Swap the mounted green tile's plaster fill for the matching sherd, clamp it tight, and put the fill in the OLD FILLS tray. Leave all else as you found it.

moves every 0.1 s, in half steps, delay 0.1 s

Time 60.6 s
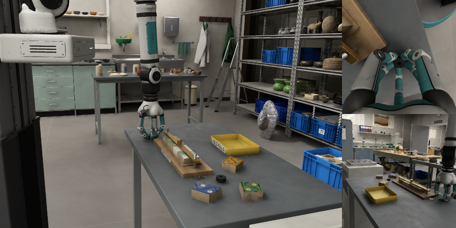C514 R480601556500600499460501592023t500481646i519494645m512516646r489515646l482494645e466438544

Ri501500500m500501500r499500500l499500500
Rt500499500r500501500l499500500
Ri500500499m500500499r499501499
Rt500498499i501499499m501501499r499501499l498500499
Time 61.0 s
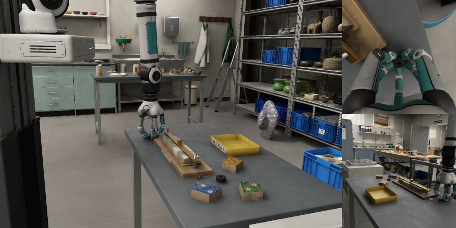C514 R480601556500600499460501592027t500478647i521494646m513518647r488517646l480493646e466438544

Rt500494500i506498500m504504500r496505500l494498500
Rt500491500i510497501m506507500r495507501l490497501
R498498498t500493500i507497501m504506500r496506501l492498501
Rt500497500i503499501m502503500l496499501
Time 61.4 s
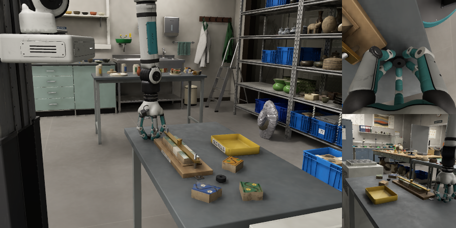C514 R480601556500600499460501592042t500471646i528491646m517523646r483523647l472491646e466438544

hold
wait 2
R498478498500510500500t500502500i498501500m499499500r502498500l502501500
R499454496502522500500t500505500i496501500m497496500r503496500l505501500
R506428487502538500500
